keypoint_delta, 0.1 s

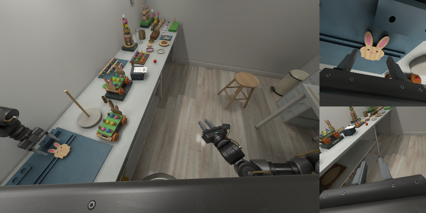R 249 601 327, -28 34 90, 96 0 30, 30. L -621 685 217, 47 87 -16, 31 1 95, 76. Base. Camera 750, 0 81 59, 100 0 0

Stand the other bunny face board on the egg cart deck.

R500500500 L501524498498501503498503503 B500500500
